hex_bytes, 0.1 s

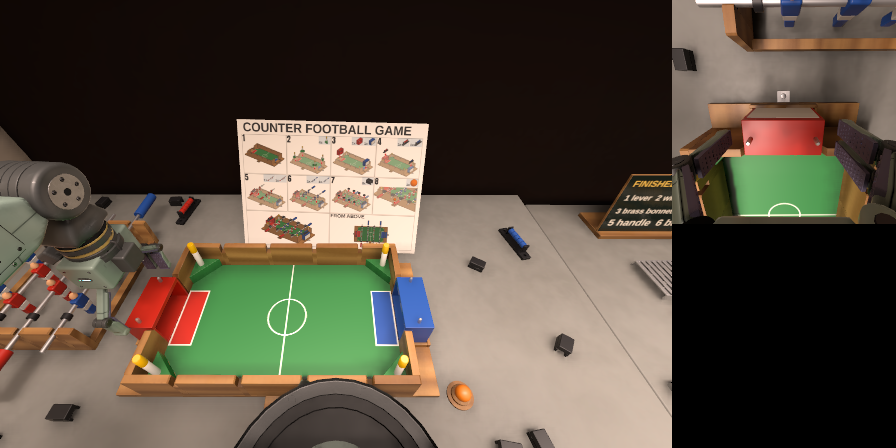R -348 454 256, 0 100 0, 1 0 100, 118. Base. Head 0 46. Camera 549, 0 72 69, 100 0 0

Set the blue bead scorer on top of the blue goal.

72E83E7577FD80285712D800800800800800
